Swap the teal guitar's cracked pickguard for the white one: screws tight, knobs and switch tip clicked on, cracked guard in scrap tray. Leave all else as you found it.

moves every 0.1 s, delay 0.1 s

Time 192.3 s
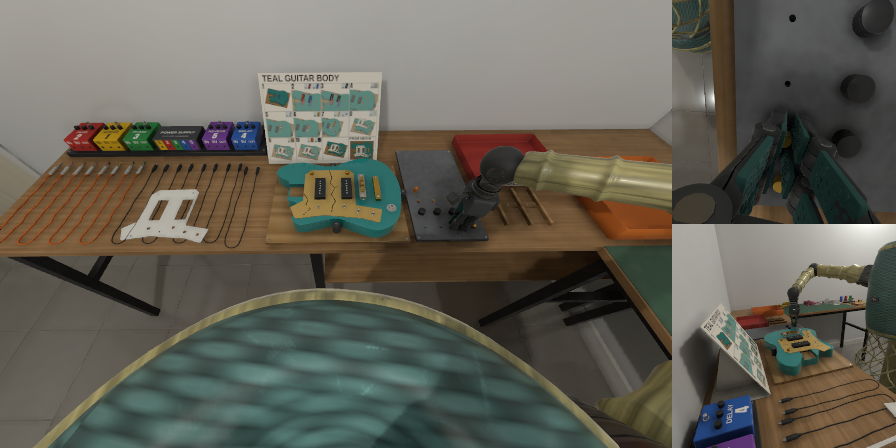C554 R596652361500600500521500598008e678553282 E507555

hold
hold
R500496500
R500490500
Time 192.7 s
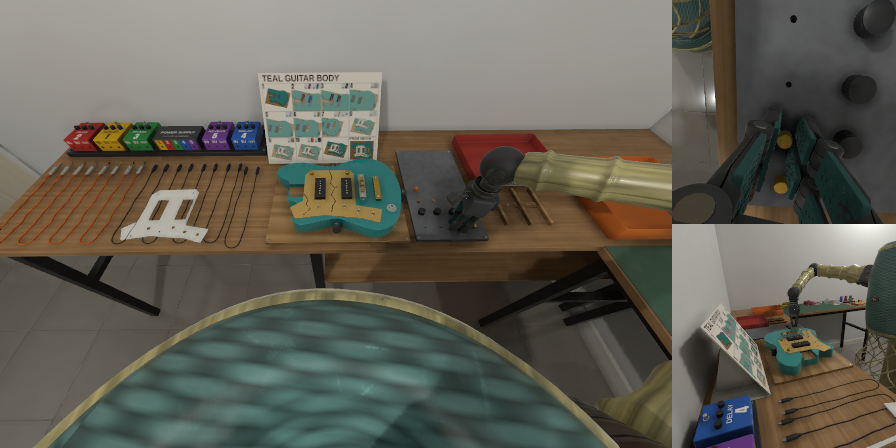C554 R596652361499600500521501598017e678553282 E507555

R499479500
R498467501500501500500e501492493
R492459503500506500500e499488497
R483458506500512500500e494482507
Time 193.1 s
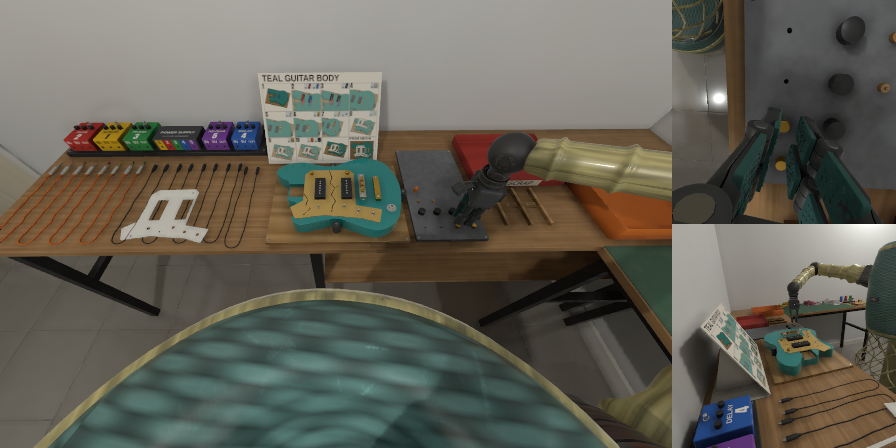C554 R596640361499600500523500597017e678551280 E507555

R471465512500520499500e486479524
R459477517500530499500
R450488520499537500500
R446496522500540501500e466479551
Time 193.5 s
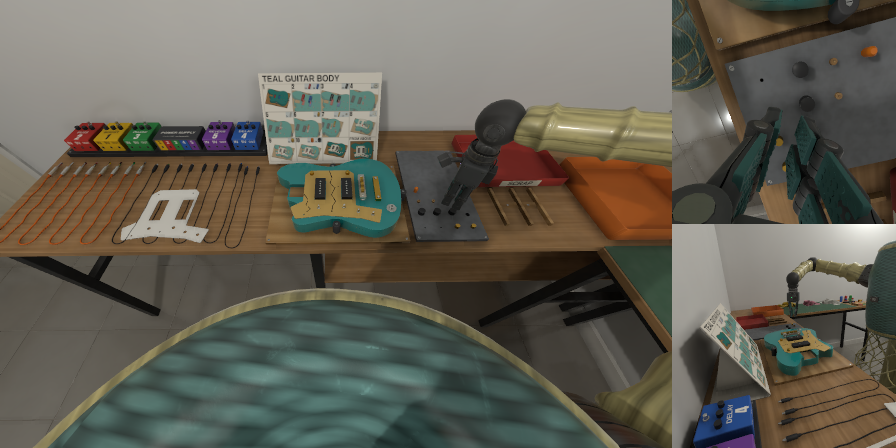C554 R582627367500600500557500582017e672542289 E507555

R445499522500541500500e463483551
R445500522500541501500e460484549
R445500523501541501500e458485546
R445500522501541500500e456485543
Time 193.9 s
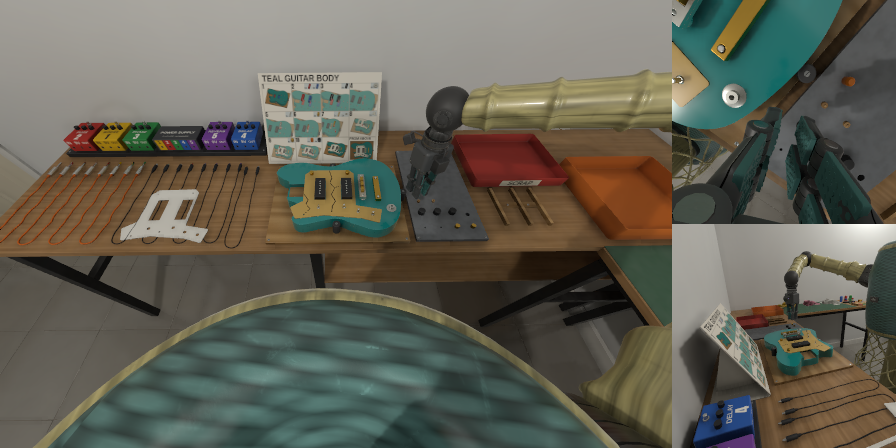C554 R557627377500600499594500534017e655533312 E507555

R445500521500541500500e453486541
R445500522501541501500e451487537
R446500523501541501500e450488534
R446500523501541501500e448489532
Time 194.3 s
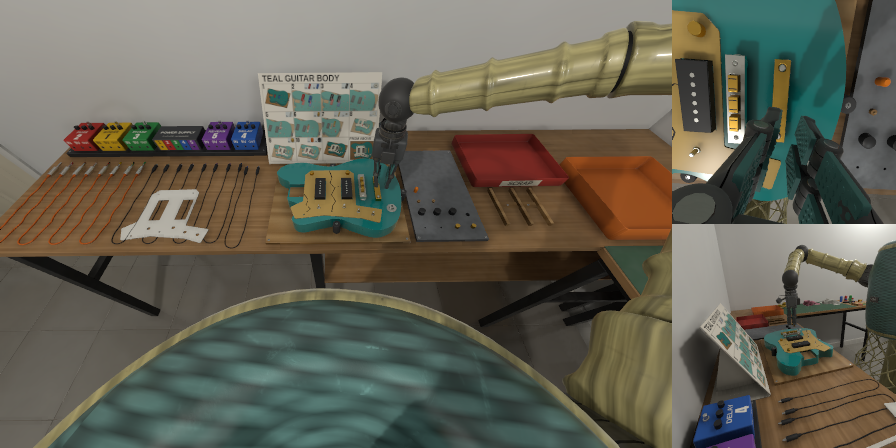C554 R533627387500600499596500472017e634526330 E507555

R445500522501542500500e446489529
R445500522501542500500e445491526
R445499523501541501500e445493523
R446500523501540501500e444493520
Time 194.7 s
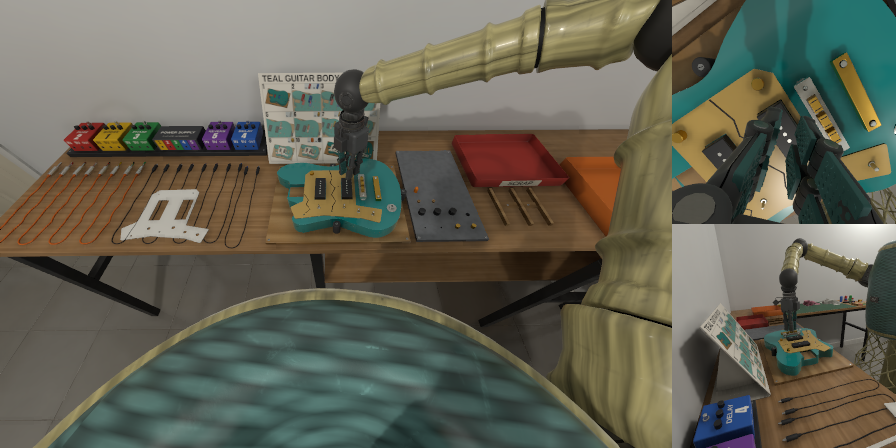C554 R509627396500600499560499420017e610522344 E507555

R449502521501539501500e445496517
R452504520501537501500e448498514
R461510517501530500500e456503512
R473518512501522500500
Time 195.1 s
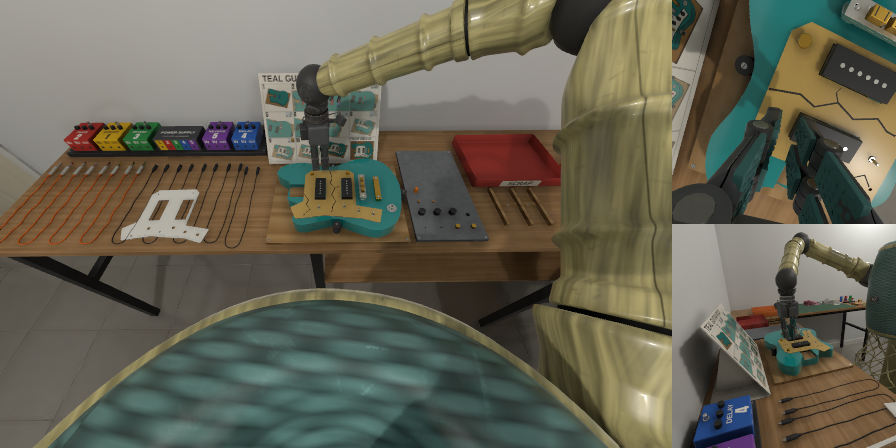C554 R487629405500600499508499400017e585520352 E507555

R485518507501513501500
R495510504501505501500
hold
hold
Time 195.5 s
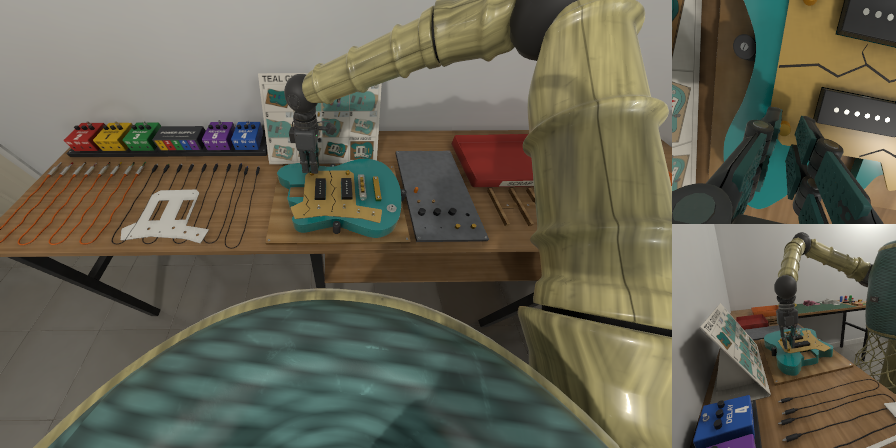C554 R481635408500600500491500400017e574523355 E507555

hold
hold
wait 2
R501500500
hold
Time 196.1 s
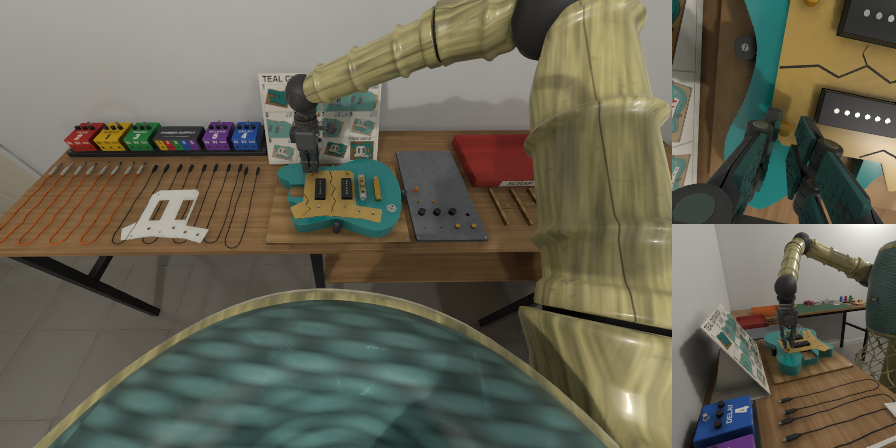C554 R481634408499600500491500400017e575523355 E507555

hold
hold
R500504499
R500509499
R500512500
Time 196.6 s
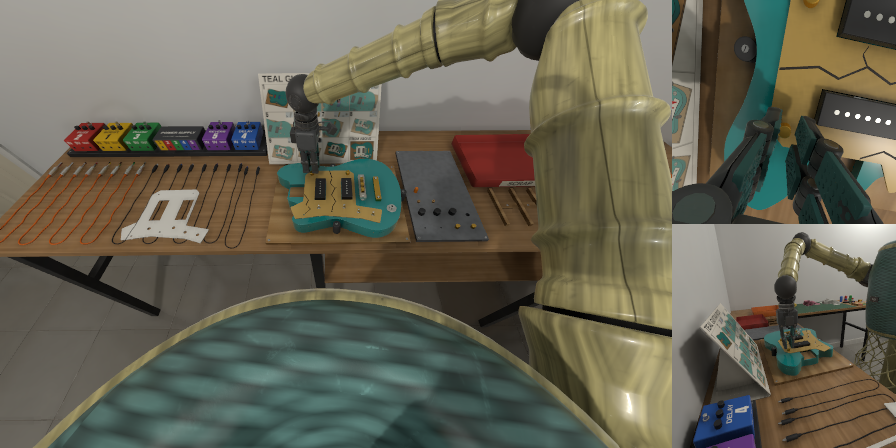C554 R481635408499600500491500400017e575523355 E507555

R500511500e499508503
R500506500
R500502500500500500483
hold
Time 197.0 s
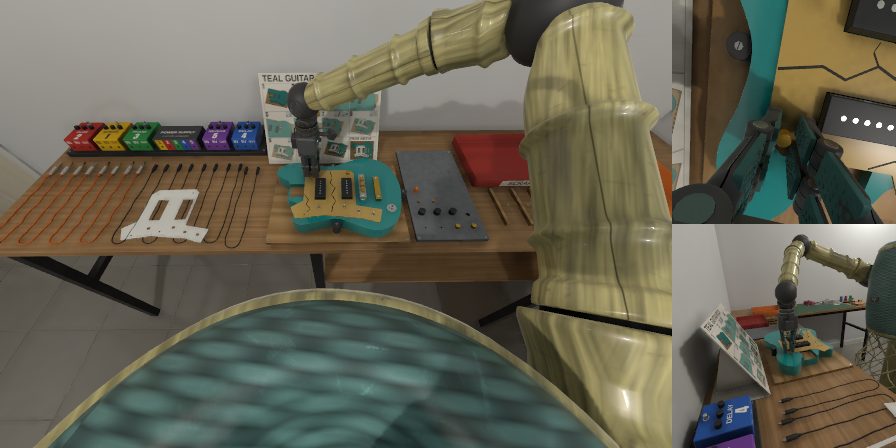C554 R481639408500600500491500400017e574525356 E507555

hold
hold
R500500500500496500500
R500500500500478500500e505509503
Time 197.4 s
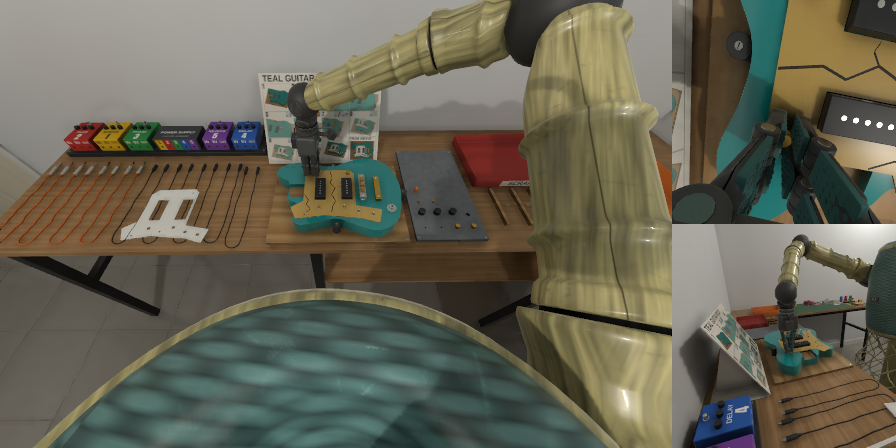C554 R481639408499600500491500400008e574525356 E507555

R500500500500458500500e511517505
R500500500500449500500
R500500500500447500500e511517504
R500500500500447500500e512519504
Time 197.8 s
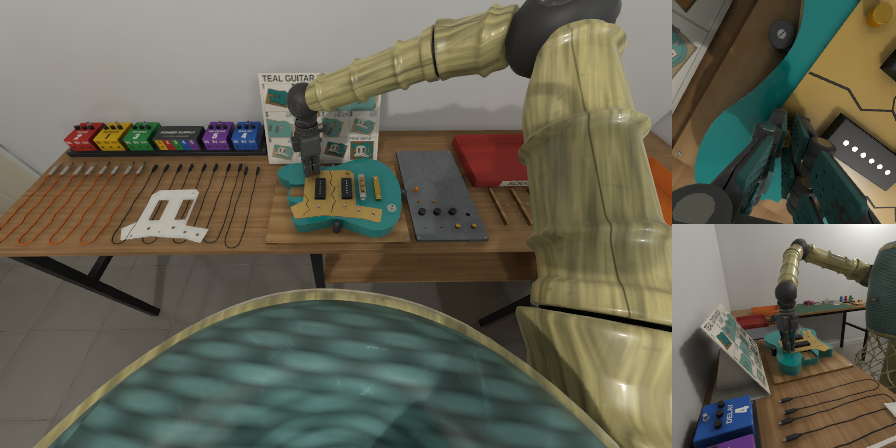C554 R481639408500600500543500410007e578530357 E507555

R500500500500448500500e510518504
R500500500500448500500
R500500500500449500500e507515503
R500500500500450499500e507516503
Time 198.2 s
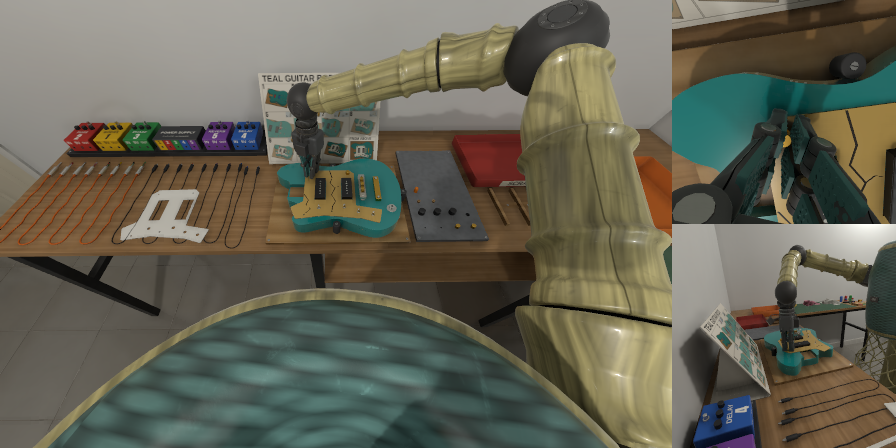C554 R481639408499600500595501468007e582537359 E507555

R500500500500450499500
R500500500500450500500e505512502
R500500500500450500500e506514502
R500500500500450500500e504513502
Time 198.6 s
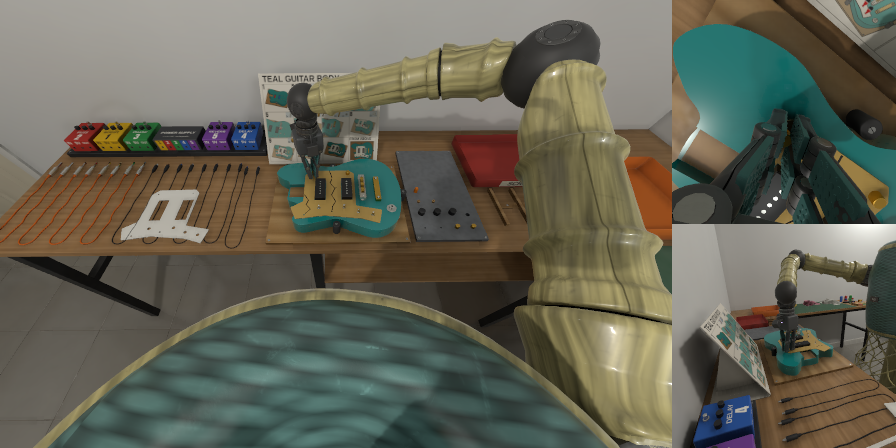C554 R481639408499600500590501543007e585543360 E507555

R500500500500450500500e502511502
R500500500500450500500e504510501
R500500500500450500500e504510501
R500500500500450499500e503510501
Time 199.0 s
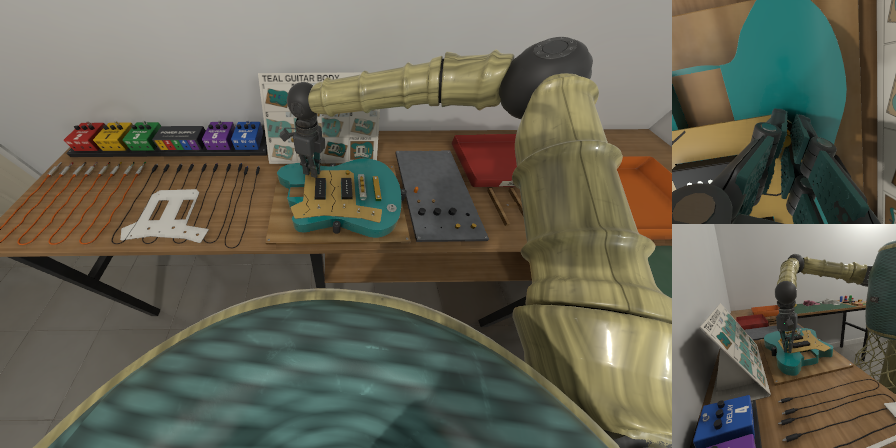C554 R481639408499600500535501594007e587548360 E507555

R500500500500449499500
R500500500500449500500e502508501
R500500500500450500500e503510501
R500500500500450500500e502509501
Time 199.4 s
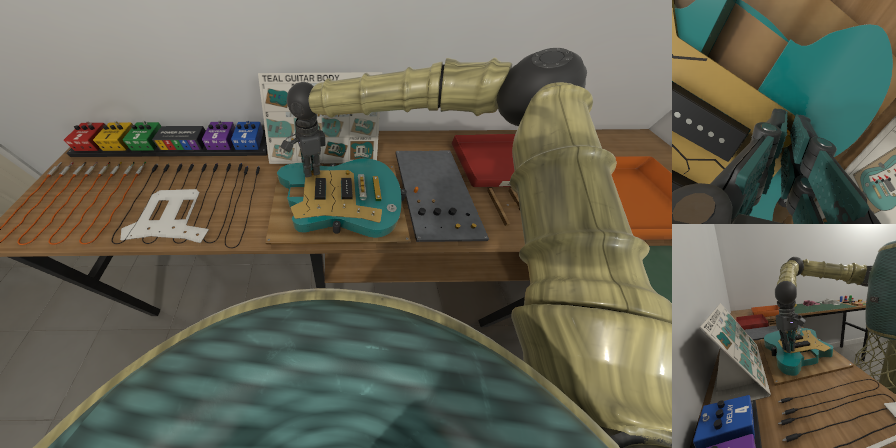C554 R481639408499600500459500591007e588552361 E507555

R500500500500450500500e501508501
R500500500500450500500e501508501
R500500500500450500500
R500500500500450500500e500506501
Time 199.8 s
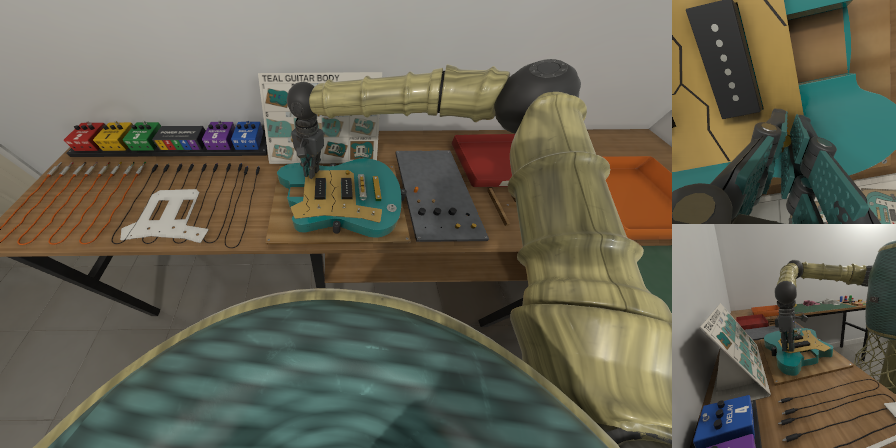C554 R481639408499600499407500538007e589556361 E507555

R500500500500450500500e501509501
R500500500501450500500e503507500
R500500500501450500500e502505500
R500500500500450500500e502505500
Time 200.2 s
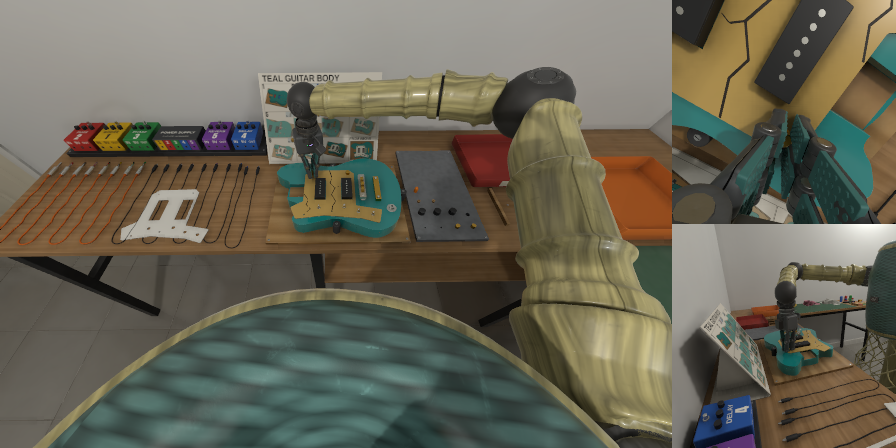C554 R481639408499600500407499463007e590559361 E507555

R500500500500459500500
R500500500500480500500
R500500500500495500500
hold
